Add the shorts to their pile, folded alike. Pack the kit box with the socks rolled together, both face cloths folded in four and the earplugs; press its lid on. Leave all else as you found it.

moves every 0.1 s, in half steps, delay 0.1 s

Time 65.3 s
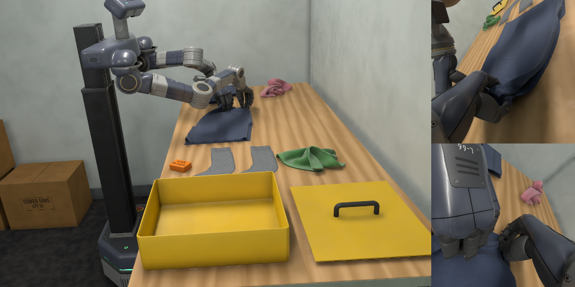C522 R522652752500600500539500592000t516551619i521560626m503557625r487551622l472554609e474608661 L496654754505599491448510585013t516463621i521437624m504433624r488435622l472433610e467577716

L500500496t500504502m500500501r500501500l500500499
L500500496498500498500t500505501i500497501m500498501r500498500l500498500
L502500496t500507501m500500501r500497500l500497500
L502500496498500500500t500504501i500500501m500502501r500499500l500499500
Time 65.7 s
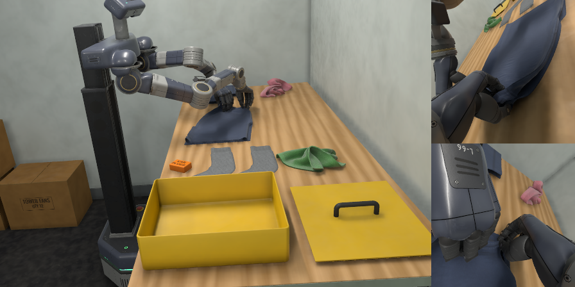C522 R522652752500600500539500592000t516551619i521560626m503557625r487551622l472554609e474608661 L497654753507599490449513585019t515468623i521435625m504433625r488435621l472433609e467577716

L500502496496500498500t500495499i500503499m500501500r500504500l500504500
L500502496t501485496i500507498m500502499
L500502496496500498500t502479493i500510497m500504498
L502500496494500496500t502484495
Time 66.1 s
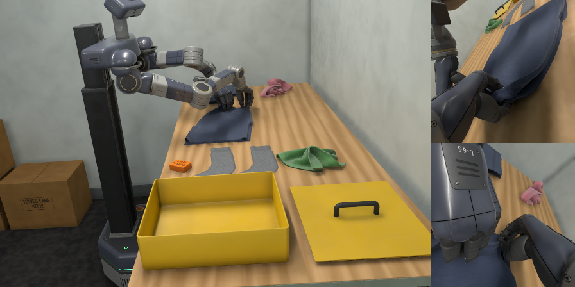C522 R522652752500600500539500592000t516551619i521560626m503557625r487551622l472554609e474608661 L497654752508599487449515585010t515462622i521439624m504436624r488438622l472436609e467577717

L500500496494500496500r500501500l500501500e507496512
L500500496496500496500t502489496m500503499r500502500l500502500
L500500496494500496500t502489496i499508498
L500500496494500496500r500502500
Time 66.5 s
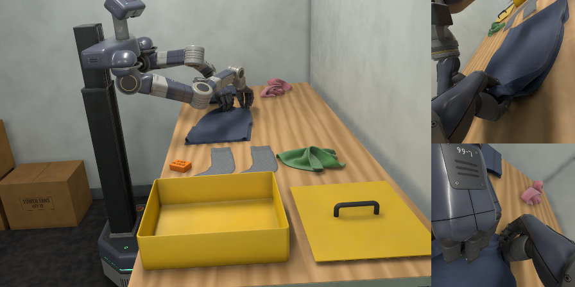C522 R522652752500600500539500592000t516551619i521560626m503557625r487551622l472554609e474609661 L498654751510598483449520584006t515459621i521439624m504437624r488440622l472438609e468577719

L500500498494500496500i500509497m500504499l500501500
L500500498496500496500t502488495
L498500498498500498500r500501500l500501500
L498500498i499509497
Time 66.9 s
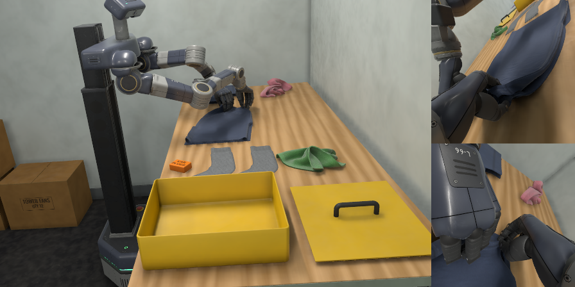C522 R522652752500600500539500592000t516551619i521560626m503557625r487551622l472554609e474609661 L498654751513597479450524583005t515459621i521439625m504438624r488441622l472439609e469577721

hold
Lr500501500
hold
Li500510497m501504499
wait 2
Lt502487496l500501500
Lr500501500
Lt502487495
Lt502487495i499511497m500505499r500502500l500501500
hold
Lm500505498
Lt502486494i500512496m500505498r500502499l500501500
R498494496 L498494496502502502500
